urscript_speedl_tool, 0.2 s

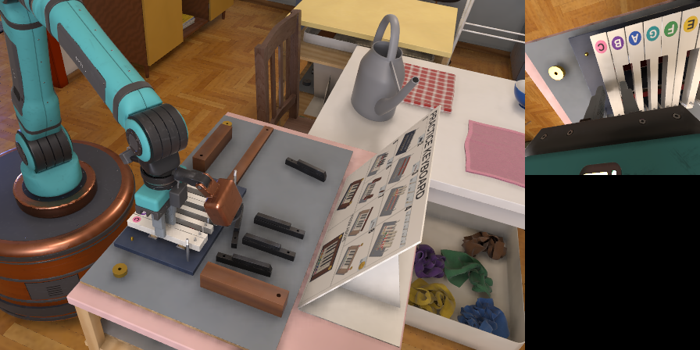R -143 666 621, 0 100 0, 36 0 93, 27. Camera 731, 5 64 76, 100 -8 0

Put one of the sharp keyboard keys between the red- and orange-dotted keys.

speedl(in_tool([-0.004, 0.000, -0.018, 0.00, 0.00, 0.00]), a=5)
rq_move(171)
